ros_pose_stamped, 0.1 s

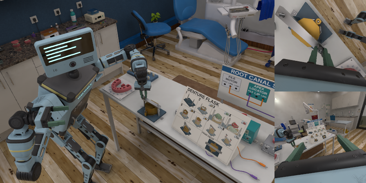R 326 -369 1274, 87 48 -7, 48 -86 13, 110. L 500 208 970, 1 2 -100, -99 -13 -1, 19. Base. Camera 987 -943 1969, -34 72 -61, 93 35 -9
right_pose: {position: {x: 0.3256, y: -0.3694, z: 1.2742}, orientation: {x: -0.695, y: -0.229, z: -0.671, w: 0.124}}
right_gripper: {position: 0.1100}
left_pose: {position: {x: 0.5003, y: 0.2081, z: 0.9695}, orientation: {x: -0.752, y: 0.659, z: 0.003, w: 0.009}}
left_gripper: {position: 0.0190}
base: {forward: 0.0000, left: 0.0000, turn_left: 0.000}

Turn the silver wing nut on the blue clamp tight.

right_pose: {position: {x: 0.3256, y: -0.3693, z: 1.2743}, orientation: {x: -0.695, y: -0.229, z: -0.671, w: 0.124}}
left_pose: {position: {x: 0.5003, y: 0.2084, z: 0.9695}, orientation: {x: -0.711, y: 0.703, z: 0.002, w: 0.009}}
left_gripper: {position: 0.0182}
base: {forward: -0.0001, left: 0.0000, turn_left: 0.000}
